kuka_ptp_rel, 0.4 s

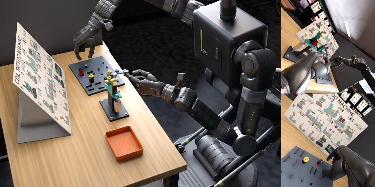R joints 123 57 -107 106 72 -66 57, 564 -268 948, 3 1 -100, 100 -4 3, 17, tips 14 25 125, 15 69 125, 6 43 74, -10 40 66, -22 39 59. L joints 16 13 -23 131 49 -38 72, 416 -36 976, 0 -99 13, -100 0 -1, 0, tips 33 -78 95, 28 -110 121, 6 -40 64, -10 -38 59, -22 -38 54. Torso joints 192. Base. Camera 916 1040 1798, -34 -71 -62, -90 43 0

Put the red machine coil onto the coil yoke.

R: PTP_REL {A1 0.09, A2 -0.06, A3 -1.31, A4 0.35, A5 -0.78, A6 0.84, A7 0.71}
R: GRIP(16.2)
L: PTP_REL {A1 -0.15, A2 0.08, A3 -0.11, A4 -0.22, A5 0.13, A6 0.27, A7 -0.24}
SET_torso({t1 1.2})
